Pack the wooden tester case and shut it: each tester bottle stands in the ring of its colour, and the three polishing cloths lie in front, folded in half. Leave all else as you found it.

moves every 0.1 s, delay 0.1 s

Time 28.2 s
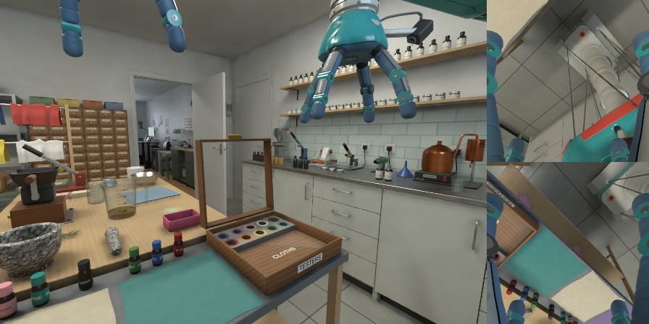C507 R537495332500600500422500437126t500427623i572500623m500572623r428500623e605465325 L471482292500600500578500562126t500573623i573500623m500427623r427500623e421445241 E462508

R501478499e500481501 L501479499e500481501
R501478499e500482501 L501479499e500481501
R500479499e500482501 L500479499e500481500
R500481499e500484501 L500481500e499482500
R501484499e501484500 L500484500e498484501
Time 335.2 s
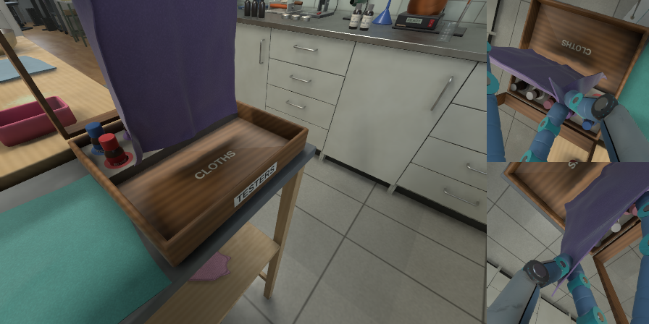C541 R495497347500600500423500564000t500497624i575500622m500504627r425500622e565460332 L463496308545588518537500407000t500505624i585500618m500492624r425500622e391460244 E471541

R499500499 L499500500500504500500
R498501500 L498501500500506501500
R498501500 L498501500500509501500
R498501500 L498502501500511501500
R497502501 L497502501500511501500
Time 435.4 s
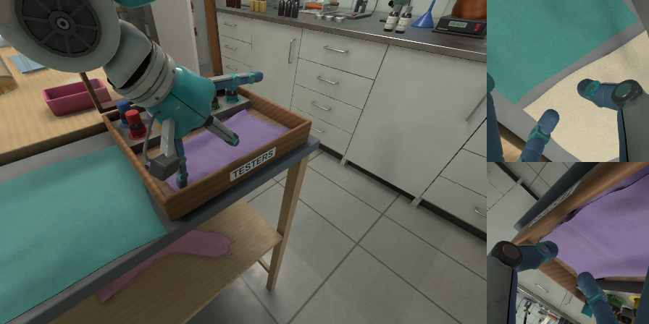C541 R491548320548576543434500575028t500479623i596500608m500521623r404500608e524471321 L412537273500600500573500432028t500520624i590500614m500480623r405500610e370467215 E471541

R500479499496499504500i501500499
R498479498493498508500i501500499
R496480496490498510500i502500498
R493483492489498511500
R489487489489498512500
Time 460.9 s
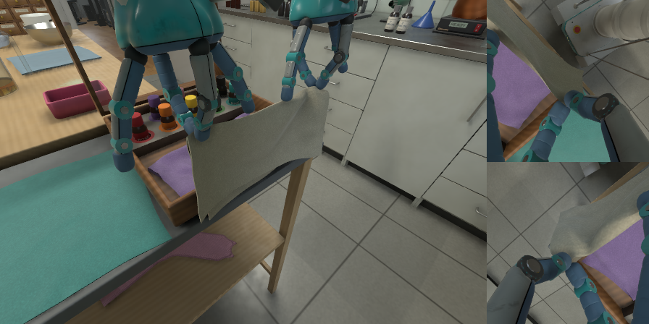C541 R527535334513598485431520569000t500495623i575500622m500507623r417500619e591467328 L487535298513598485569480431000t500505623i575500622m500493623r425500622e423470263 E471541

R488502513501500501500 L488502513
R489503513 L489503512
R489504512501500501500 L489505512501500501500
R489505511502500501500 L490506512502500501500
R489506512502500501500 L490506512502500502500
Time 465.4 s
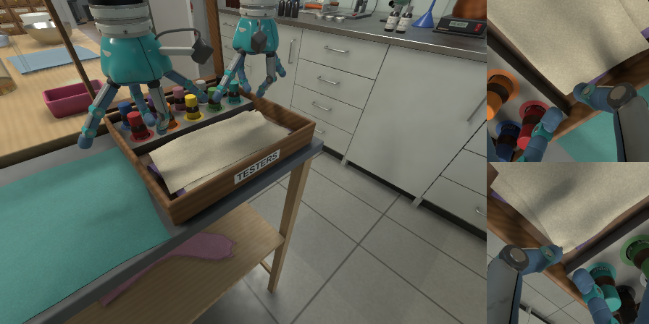C541 R505549359499600500429499571018t500484623i596500608m500516623r405500610e570478332 L465548324500600500571501429018t500516623i596500608m500484623r404500608e427477263 E471541

R500493497t500495500m500505500 L500493496t500505500m500495500
R500487494 L498487492
R500480489500501500500 L493480485500501500500
R499476483 L488476478
R495477477500501500500e503485500 L480480474
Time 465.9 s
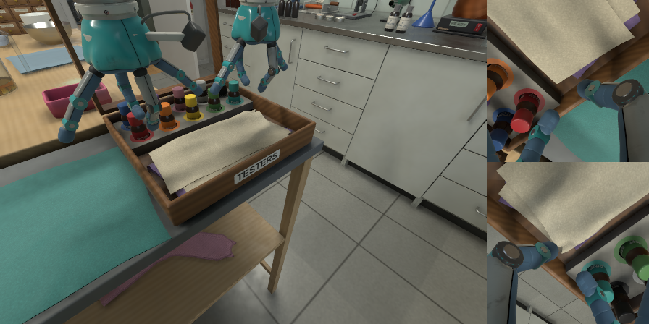C541 R505543356499600500430499571027t500480623i596500608m500520623r405500610e572476332 L463542319500600500570501429028t500520623i596500608m500480623r404500608e422473262 E471541

R491480472 L473487471500501500500
R487485469500501500500 L469494470
R485492468 L468499470499501500500
R484494468499501500500 L468499471
R483494467 L468499471500501500500
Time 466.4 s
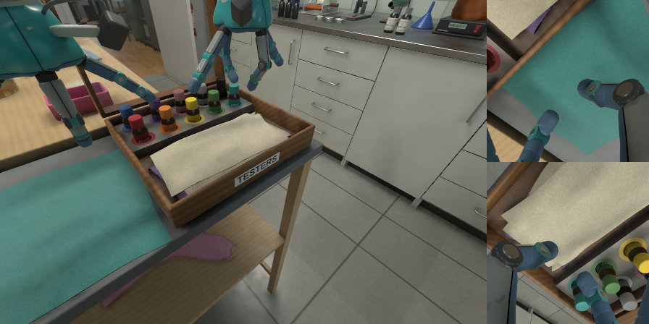C541 R498537341499600500431499572028t500479623i596500608m500520623r405500610e571472332 L447540304500600500569501428028t500521623i596500608m500479623r404500608e401468253 E471541

R483494467500501500500 L468498471500501500500
R483494467500501500500 L467499470499501500500
R484494467500501500500 L467502471499501500500
R484494468500501500500e478498499 L468506472500501500500
R483495468500501500500e478495499 L470511472500501500500
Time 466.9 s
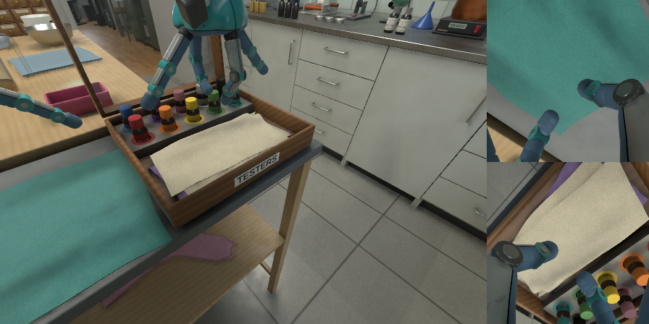C541 R489534323499600500432499573028t500479623i596500608m500520623r405500610e562472333 L429541289500600500568500426028t500521623i596500608m500479623r404500608e384466238 E471541

R484495468e478499498 L472516473
R485495469499501500500e478502497 L474519476500501500500
R486494473e480498497 L478517481500501500500
R490497479e484500497 L483515484
R494497486500501500500 L489509489
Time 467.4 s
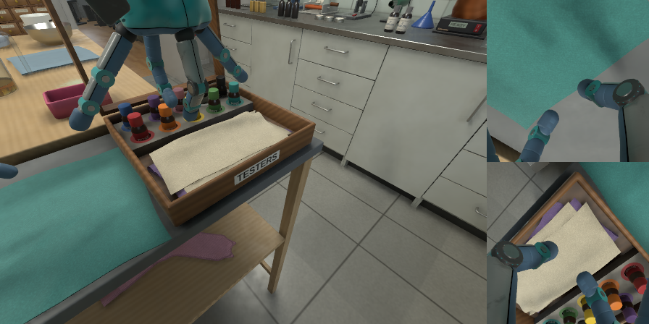C541 R480531308499600500433500574028t500479623i596500608m500520623r405500610e550470331 L415549276500600500567500425028t500521623i596500608m500479623r404500608e374467224 E471541

R497497493 L495503495
hold
hold
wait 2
E502500
E518500
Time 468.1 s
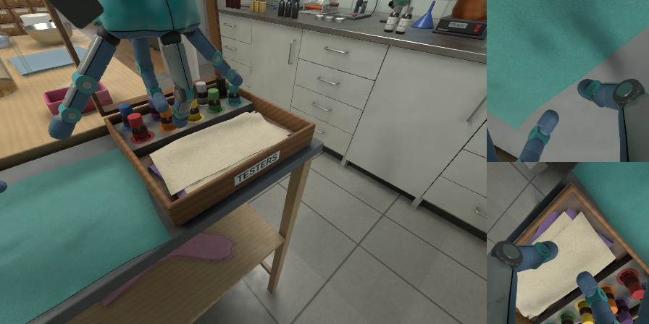C541 R479531305499600500434499575028t500479623i596500608m500520623r405500610e547471331 L413551274500600500567500425028t500521623i596500608m500479623r404500608e372469221 E471541

E547500
E581500
L501499499 E607500
E618500
L500499499500501500500 E611500
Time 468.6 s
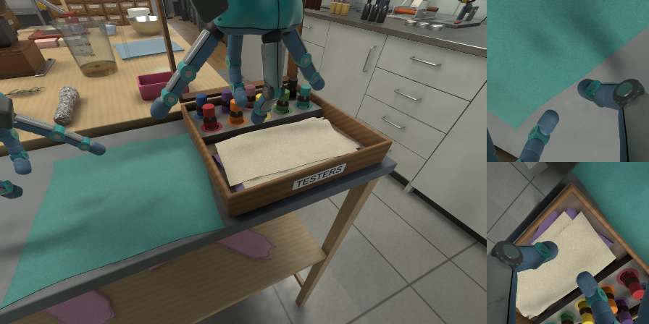C541 R507531308499600500464499593028t500479623i596500608m500520623r405500610e579471308 L434551301500600500537500407028t500521623i596500608m500479623r404500608e377469265 E492541

E585500
E551500
hold
hold
hold
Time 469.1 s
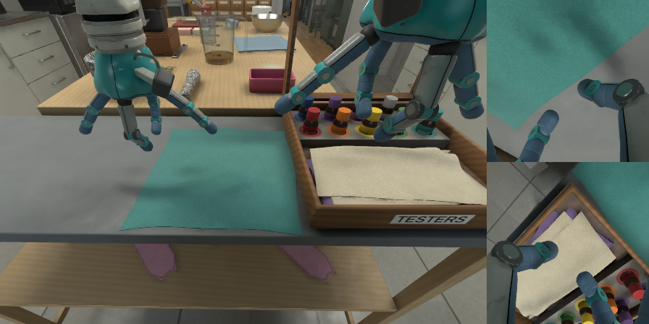C541 R534531300500600501499499600028t500479623i596500608m500520623r405500610e602471275 L464552320500600500501500400028t500521623i596500608m500479623r404500608e398469306 E512541

hold
hold
hold
L501511501500506500500
L501523502500511500500
L501528501500510500500
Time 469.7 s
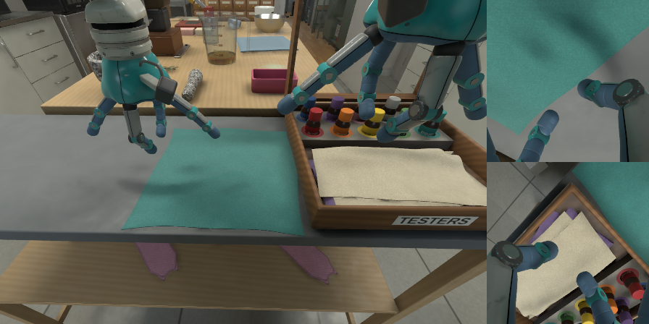C541 R535531300500600501500499600028t500479623i596500608m500520623r405500610e602471274 L465555320500600500494500400028t500521623i596500608m500479623r404500608e399470307 E513541

L501526501500507500500
L500519500
L500511499
L500505499
L500503499
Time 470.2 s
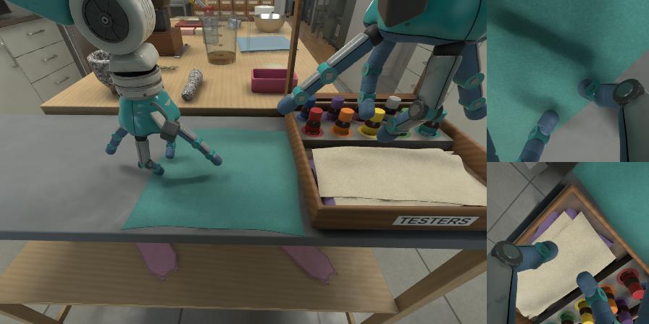C541 R535531300500600501500499600028t500479623i596500608m500520623r405500610e602471274 L465566321500600500486500401028t500521623i596500608m500479623r404500608e402478307 E513541

L500501500
L500500500
R500499499 L500500499
hold
Lm500500501
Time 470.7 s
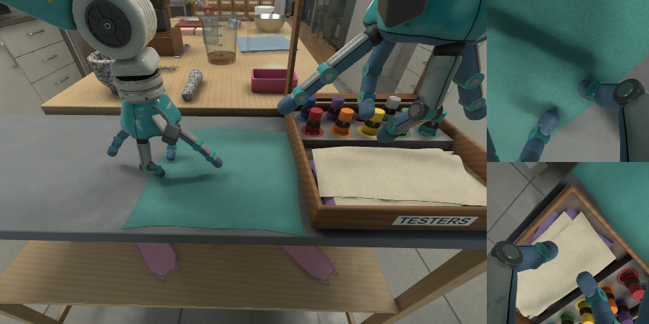C541 R535532300500600501500499600028t500479623i596500608m500520623r405500610e602471274 L465567321500600500486500401028t500520623i596500608m500479623r404500608e402478307 E513541

hold
hold
R497499501 L498500499
R493500503 L495500499
R487501506500501500500 L492500499
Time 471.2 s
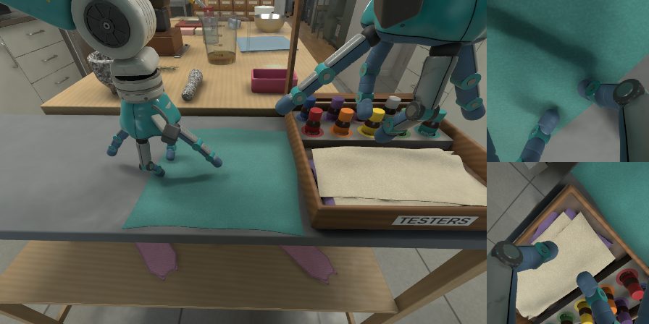C541 R534532300499600500500500600028t500479623i596500608m500520623r405500610e602471275 L465567321500600500486500401027t500520623i596500608m500480623r404500608e402478307 E513541

R483502508500502500500 L489500499
R480503509500502500500 L488500499t500501501m500498501
R479503510500502500500 L487500499500500500500e491495497
R478503511500502500500 L487500499
R478503511500502500500 L486500499
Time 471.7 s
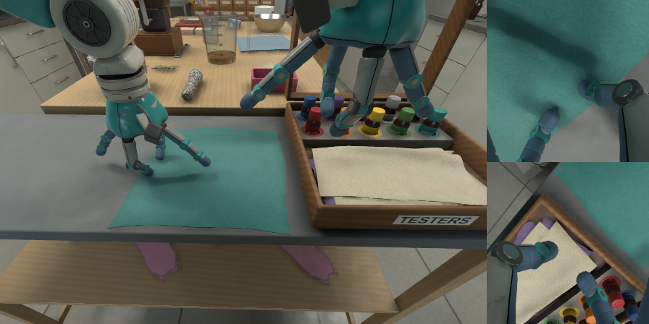C541 R524533305500600500503500600028t500479623i596500608m500520623r405500610e593472279 L459566321500600500486500401027t500520623i596500608m500480623r404500608e398476306 E513541

R478503511500502500500 L486500499
R478503510501502500500 L486500499t500501500
R479503510501502500500 L487500499
R479503511500502500500 L486500499
R479504511500502500500 L486500499
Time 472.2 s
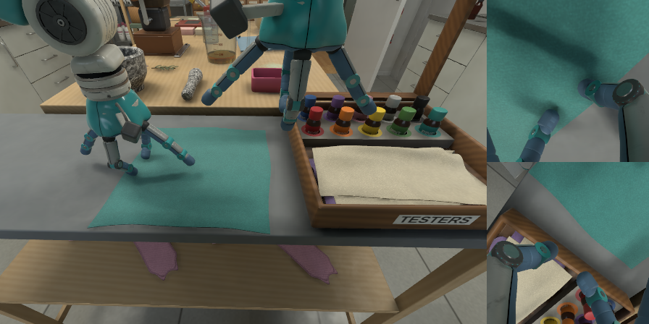C541 R512536311500600500507500600028t500479623i596500608m500520623r405500610e580475282 L453566321500600500486500401028t500521623i596500608m500479623r404500608e393475304 E513541

R479506510501502500500 L486500499500500500500m500498500
R480509509501502500500e475504502 L486500499
R482512509500502500500e475506501 L487500499
R484514509500502500500e479508499 L487500500
R485516507500502500500 L487500499
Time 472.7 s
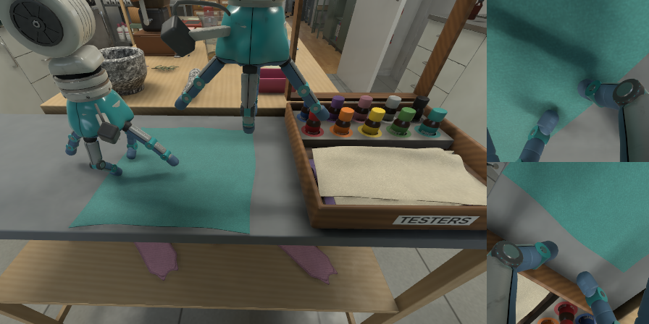C541 R502541317500600500511500599028t500479623i596500608m500520623r405500610e566477283 L446567322500600500486500401028t500521623i596500608m500479623r404500608e388474301 E513541

R487516506501502500500 L487500499
R488515506501502500500 L488500499
R491511504 L491500499m500499500
R494507503500501500500 L494500499
hold
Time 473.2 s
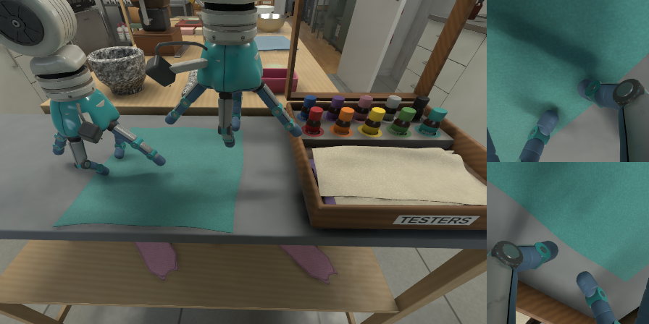C541 R496549320500600500514500599028t500479623i596500608m500520623r405500610e556483282 L441567322500600500486500401028t500520623i596500608m500479623r404500608e384472298 E513541

R499500500 Lm500500501
hold
hold
R499512499
R498525499 L499500499
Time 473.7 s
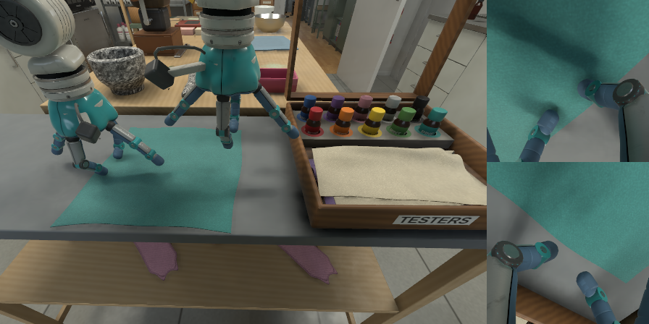C541 R495550321500600500514500599028t500479623i596500608m500520623r405500610e555483282 L440566322500600500486500401028t500521623i596500608m500479623r404500608e384472298 E513541

R497530498
R498528499
R499521499 Lt500502501
R500511499
R499505499
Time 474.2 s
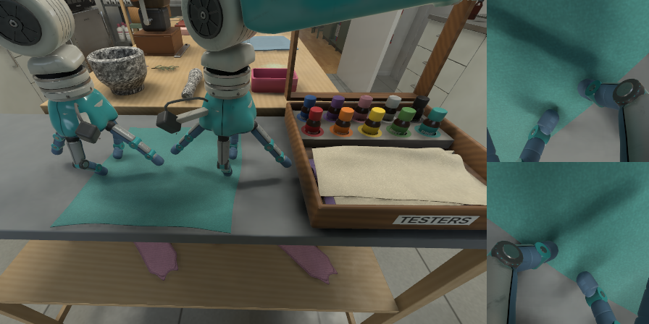C541 R495565320500600500514500599028t500479623i596500608m500520623r405500610e551492279 L440566322500600500486500401028t500521623i596500608m500479623r404500608e384472298 E513541

R499503499
R500501500
R500500500
Rm500501501
hold
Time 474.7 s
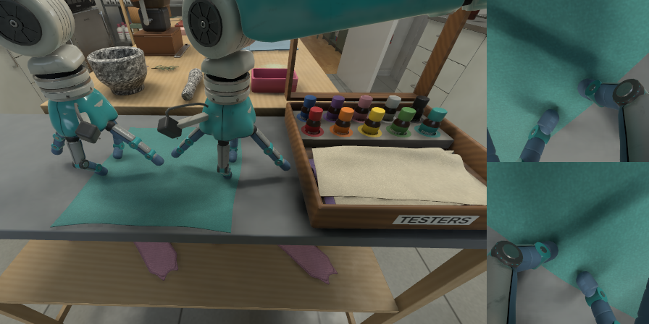C541 R495566321500600500514500599027t500479623i596500608m500520623r405500610e550493279 L440566322500600500486500401028t500521623i596500608m500479623r404500608e384472298 E513541

hold
R500501499 Lt500501500
Rt500504500m500497500r499500499 L499501499t500496500m500504500
Rm500496500 Lt500495500m500505500
Rt500505500 Lt500495500m500505500
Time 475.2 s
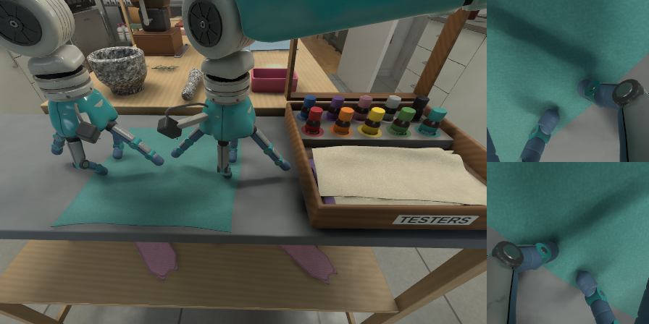C541 R495566321500600500514500599025t500481623i596500608m500519623r405500610e550493279 L440567322500600500486500401025t500519623i596500608m500481623r404500608e384472298 E513541

Rt500504500m500496500 Lt500495500m500505500
Rt500504500m500496500 Lt500495500m500505500
Rt500504500 Lt500495500m500505500
Rt500504501m500496501 Lt500495500m500505500
Rt500504500 Lt500495500m500505500
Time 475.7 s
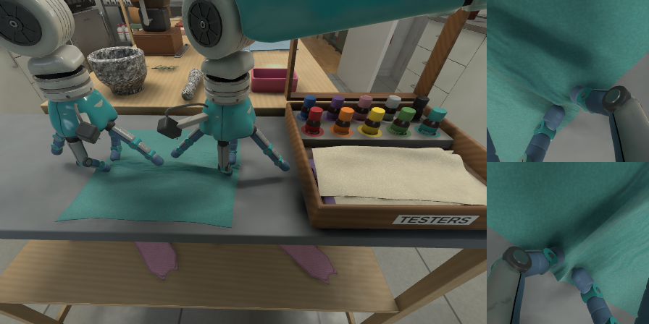C541 R494566320500600500514500599013t500487623i596500608m500514623r406500610e550493279 L440567322500600500486500401010t500511623i596500608m500488623r404500608e384472298 E513541

Rt500505500m500496500 Lt500495500m500505500
Rt500505500m500495500 Lt500495500m500505500
Rt500504500m500495500 Lt500495500m500505500
Rt500504500 Lt500495500m500505500
Rt500505500m500495500r498500498 Lt500495497m500508496
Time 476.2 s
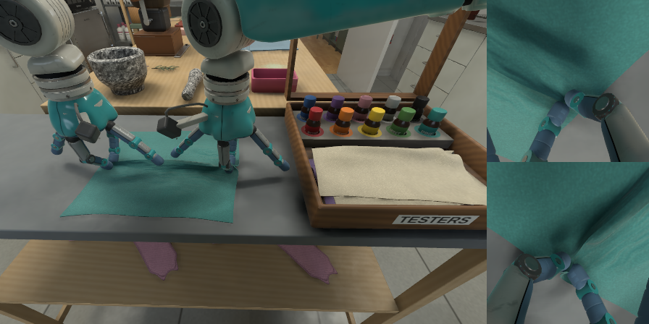C541 R494566321500600500514500599001t500494623i596500608m500508623r406500610e550493279 L440566322500600500486500401000t500506624i596500608m500492624r404500608e384472298 E513541

Rm500499500 Lt500484490i498500502m500523485r501500502
R501502500t500507496m500490495 Lt500475481i496500504m500534472r503500503
Rt500517489i497500502m500476484r501500500 Lt500473479i495500504m500536468r505500504
Rt500525481i495500504m500465472r503500502 Li495500504r505500504
Rt500526479i495500504m500464468r505500504 Li495500504r505500504
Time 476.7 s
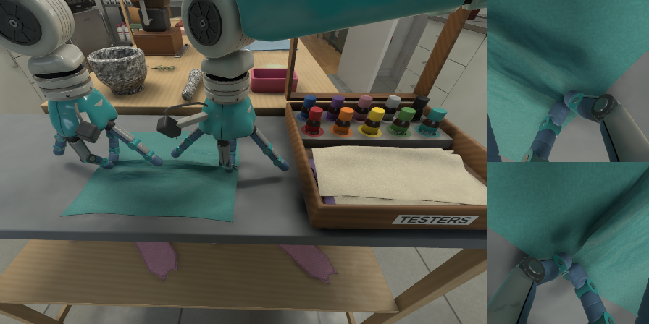C541 R494566321500600500514500599000t500495624i594500611m500507624r409500613e550493279 L440566322500600500486501401000t500505624i591500612m500493624r408500612e384472298 E513541

Ri495500504r504500503 Li495500504r505500504
Ri495500504m500465469r503500502 Li494500504r506500504
Ri495500504 Li494500504r506500504
Rt500522483i494500504r501500500 Li494500504r506500504
Ri494500504 Li494500503r506500503
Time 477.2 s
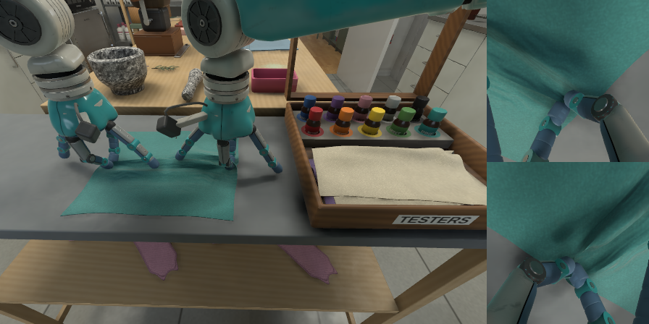C541 R494566321500600500514500599000t500498622i588500615m500507624r417500619e550493279 L440566322500600501486501401000t500505624i585500617m500493624r415500617e384472298 E513541

Rt500523482i494500503 Lr506500503
Ri495500503 Lr506500503
Ri495500502 Li496500502r505500503
Ri495500502 Li496500502
Ri496500502
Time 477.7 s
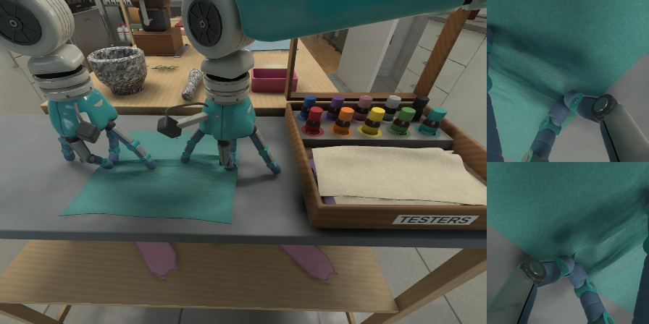C541 R494566321500600501514499599000t500498622i579500620m500507623r419500620e550493279 L440566322500600500486501401000t500505624i577500621m500493624r423500622e384472298 E513541

Ri496500502
hold
Ri498500501
hold
hold
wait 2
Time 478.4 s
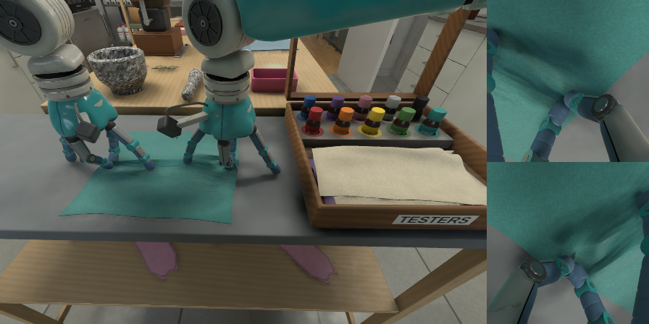C541 R495566321500600500514500599000t500498622i576500622m500507624r419500620e550493279 L440566322500600501486501401000t500505624i576500622m500493624r424500622e384472298 E513541

hold
hold
hold
hold
hold
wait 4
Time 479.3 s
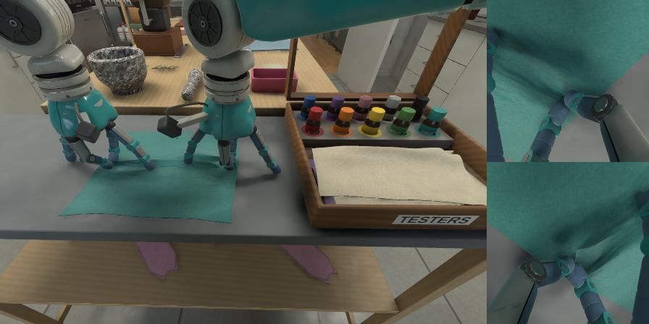C541 R495566321500600501514499599000t500498622i575500622m500507624r419500620e550493279 L440566322500600500486501401000t500505624i576500622m500493624r424500622e384472298 E513541

hold
hold
hold
hold
hold
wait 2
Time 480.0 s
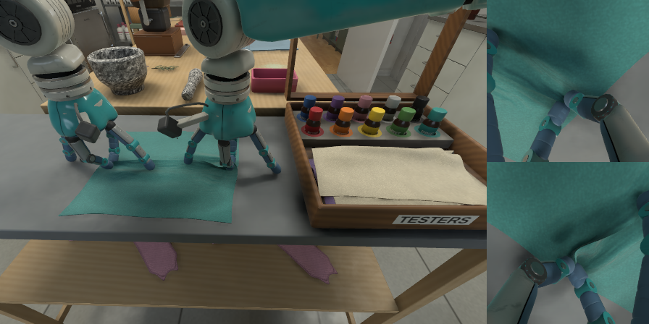C541 R495566321500600501514499599000t500499622i575500622m500507624r419500620e550493279 L440566322500600500486501401000t500505624i576500622m500493624r424500622e384472298 E513541

hold
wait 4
R500500499 L499500499
R500498499 L500498499
R500495499 L500495499
R500492499 L500492499
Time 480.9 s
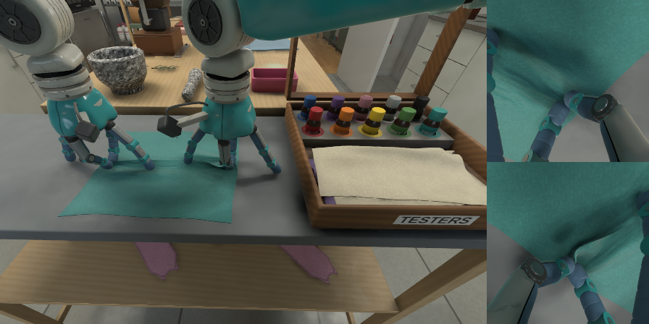C541 R495566321500600500514500599000t500499622i575500622m500507624r419500620e550493278 L440566322500600500486500401000t500505624i576500622m500493624r424500622e384472298 E513541

R499489499 L500489499
R499488499e503491502 L501488499
R499486499e504491502 L501486500
R500486499e504493502 L501486500
R500491499e501494502 L500491499
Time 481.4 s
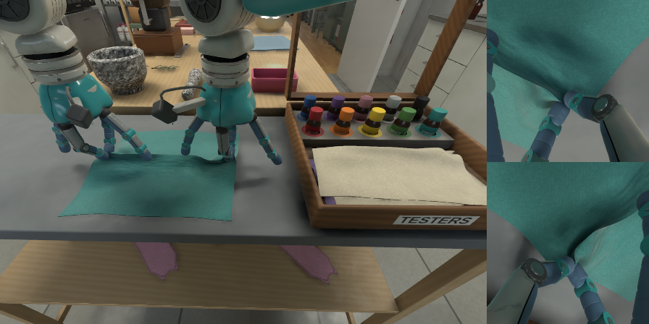C541 R494560320500600500514500599000t500499622i575500622m500507624r419500620e552489280 L440560322500600500486500401000t500505624i576500622m500493624r424500622e383469297 E513541

hold
hold
hold
hold
hold
R500494499 L500493499
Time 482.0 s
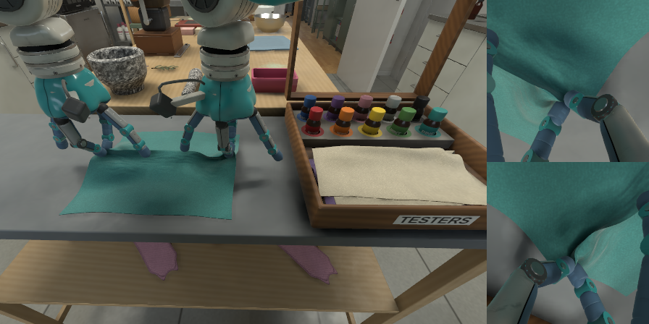C541 R494559321500600500514500599000t500499622i575500622m500507624r419500620e552488280 L440559322500600500486500401000t500505624i576500622m500493624r424500622e382468297 E513541

R500487499 L501487499
R501479499 L501479499
R501473498 L501473498
R501468498 L501468498
R501466498 L501466498
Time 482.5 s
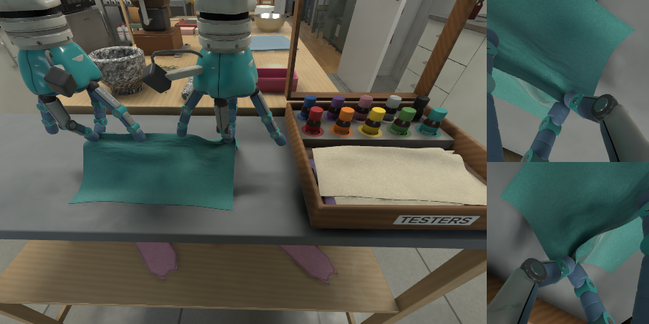C541 R495549320500600500514500599000t500499622i575500622m500507624r419500620e554484281 L441549321500600500486500401000t500505624i576500622m500493624r424500622e381464295 E513541

R503465498 L502465498e498482495
R504465497 L504466497e500481496
R509466496 L508467496
R513469494 L513469494
R519473493 L519473492
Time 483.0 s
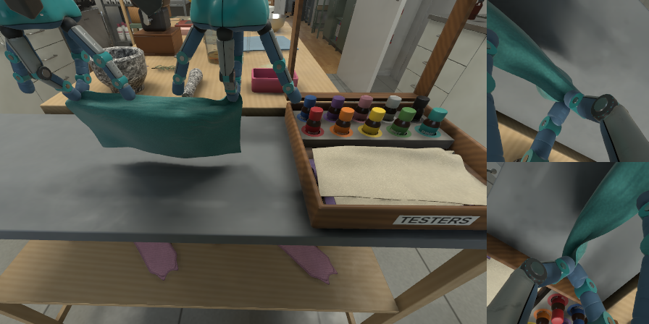C541 R498530319500600500514500599000t500499622i575500622m500507624r419500620e562472284 L445530320500600500486500401000t500505624i576500622m500493624r424500622e380453293 E513541

R524478492e528486500 L524478491
R529484491499500500500 L529484491499500500500
R531489491498499500500 L531489490498500500500
R532493490497499500500 L532493490498499500500
R532496490 L532495490498499500500
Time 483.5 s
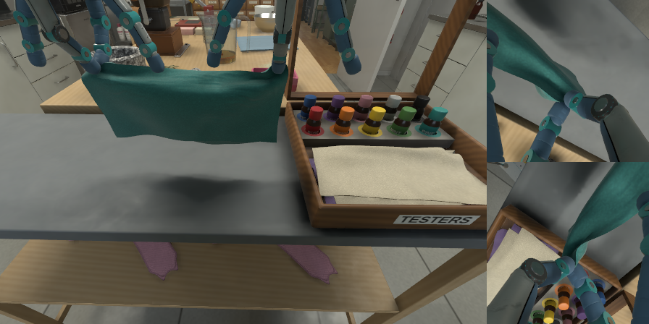C541 R512522315500600499514501599000t500499622i575500622m500507624r419500620e575468283 L458522315500600498486498401000t500505624i576500622m500493624r424500622e388451298 E513541

R532496490498500500500 L532496489e530498515
R532496490497500500500 L532496489498500500500e529497513
R532496490497499500500 L532496490498499500500e530499512
R532497489 L532496490498499500500e530501511
R532496490498499500500 L532496490498499499500e530500509
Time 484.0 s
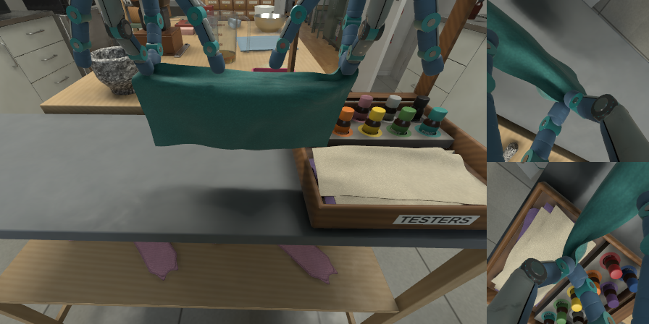C541 R530521310500600494513506599000t500499622i575500622m500507624r419500620e592468279 L476521310500600494487494401000t500505624i576500622m500493624r424500622e404450306 E513541

R533496490 L532496489498500499500
R532497490497500499500 L532496489498500500500
R533497490497500499500m500464468 L532496489498499500500
R532496490498499500500 L532497488498499500500
R531497488498499500500t500520483e525496482 L532497488498499500500
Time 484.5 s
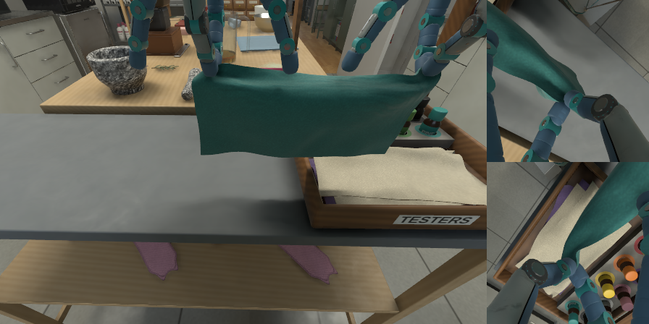C541 R549519304500599490512510599000t500500621i575500622m500508624r419500620e610467269 L495519304500599490489490401000t500505624i576500622m500493624r424500622e424451310 E513541

R531497488498499500500e524494481 L532498488498500499500
R531498488m500463467 L531498487498500499500
R531499487498500500500 L531499486498499500500
R531499487497499500500 L531499486498499500500m500531471
R531500486 L531500485498500500500
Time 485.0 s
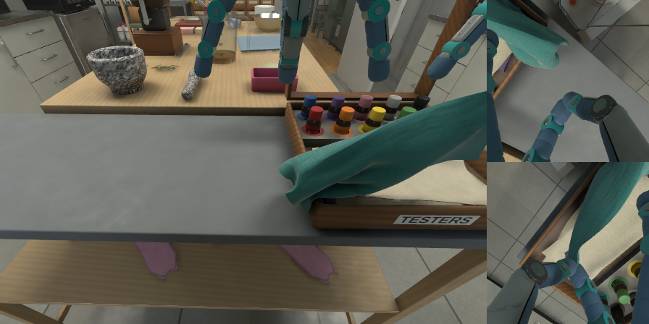C541 R565519298499599486511514599000t500501621i575500622m500508625r419500620e621465261 L511519298500599486490486402000t500504623i576500622m500497622r424500622e438452311 E513541

R530501485498499499500 L530500485498500500500
R530501485498500499500 L530501485498499500500
R530501485497500500500 L530501484498499500500
R528501486 L528501485e528503491
R525501487498499500500 L525500487499499499500t500481486i495500502m500525480r503500501e525501491
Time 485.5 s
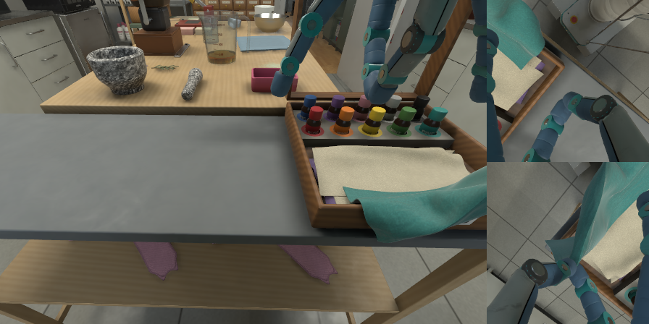C541 R583521290500598482509518598000t500501621i575500622m500508625r419500620e632465246 L529520289500598482491482402000t500503623i576500622m500497622r424500622e458456307 E513541

R518500490 L519500490498499499500t500487491i494500502m500516488r505500502
R512500493 L512500493t500495496i494500502m500506496r506500502
R506499497 L506500496t500498498i499500500m500502499r501500500
Lt500498498i507500497m500502498r494500497
Li511500495m500502498r489500495
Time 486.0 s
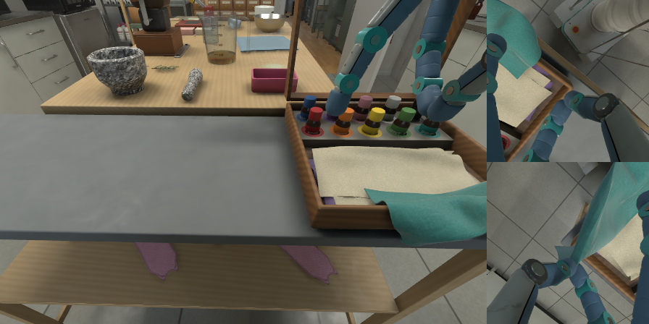C541 R589521287500598481509519598000t500501621i575500622m500508625r419500620e635464241 L536521286500598480491480402000t500505623i570500624m500495622r429500624e464457305 E513541

R499499499 Li512500495r489500495
Li509500496r491500496
Lt500498498i506500497r494500497
Li503500498r497500498
Lr497500498 E493500
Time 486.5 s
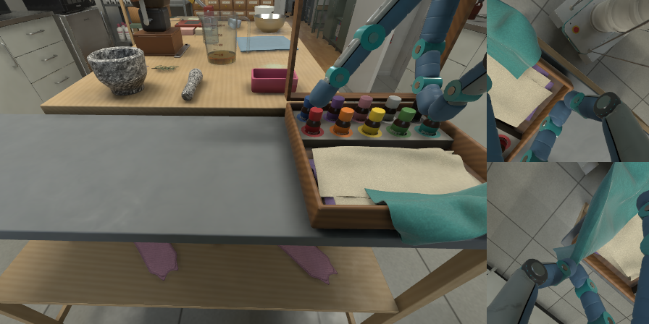C541 R589521287500598481509519598000t500501621i575500622m500508625r418500620e635464241 L536521286501598480491480402000t500505622i584500618m500495622r415500617e464457305 E513541

E471500
Li501500499r499500499 E439500
Lr499500499 E407500
E386500
Lt500497499r501500500 E382500
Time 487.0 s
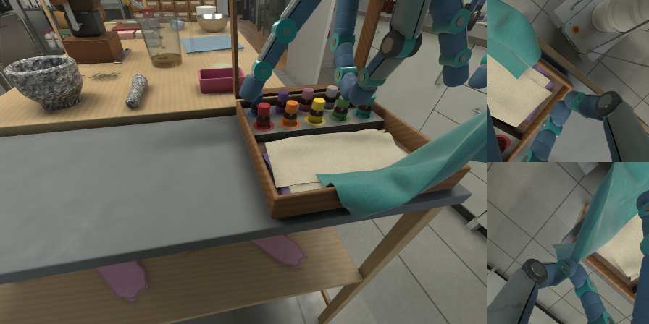C541 R570521309505598481482519597000t500501621i575500622m500508625r418500620e627464277 L519521294506598481518480404000t500506622i586500616m500495622r413500616e445457292 E497541

Lr501500501 E397500
E428500
hold
Lr500500499
Lr499500499
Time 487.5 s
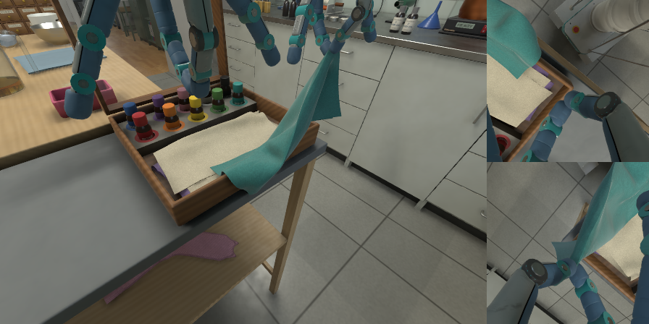C541 R529521331513598485443519580000t500501621i575500622m500508625r418500619e594464326 L489521296513598485557480420000t500505623i586500616m500495622r413500616e423457262 E472541

Lr499500499
Lr500500501
Lr501500501
hold
Lr499500499
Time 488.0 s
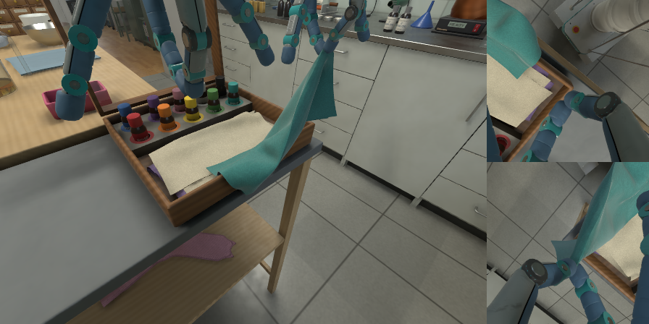C541 R528521331513598485442519579000t500501621i575500622m500508625r418500619e593464327 L488521296514598486558480421000t500505623i586500616m500495622r413500616e422457262 E471541

R500496499 L498498497t500500499i501500499m500500499r497500498
R499493498 L495498495500500501500t500508500i505500496m500492501r494500495
R497489496501500501500 L489498491501499501500t500516501i509500493m500484502r492500494
R495484494502500502500 L483497486502499502500t500516501i509500493m500483502r493500494
R494480493502500502500 L479497483502499502500m500488501
